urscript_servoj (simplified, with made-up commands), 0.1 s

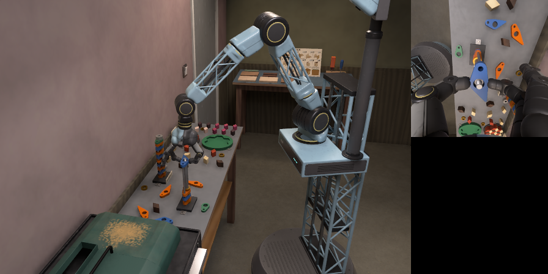R joints -20 26 -13 109 6 43 21, 677 96 236, 5 -2 -100, 95 -29 5, 31, tips 0 -30 157, 30 94 176, 0 25 159, -30 95 176. Torso joints 556. Base. Camera 708 1483 1017, -8 -90 -43, -99 10 -2
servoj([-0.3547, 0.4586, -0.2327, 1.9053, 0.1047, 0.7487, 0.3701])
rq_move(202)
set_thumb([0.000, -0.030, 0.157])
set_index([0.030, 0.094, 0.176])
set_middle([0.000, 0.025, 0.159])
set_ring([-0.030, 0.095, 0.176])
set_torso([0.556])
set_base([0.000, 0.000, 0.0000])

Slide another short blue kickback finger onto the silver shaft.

servoj([-0.4440, 0.5043, -0.2914, 1.8755, 0.0044, 0.7916, 0.4787])
rq_move(227)
set_thumb([0.000, -0.013, 0.149])
set_index([0.030, 0.095, 0.176])
set_middle([0.000, -0.002, 0.145])
set_ring([-0.030, 0.095, 0.177])
set_base([0.000, 0.000, -0.0002])
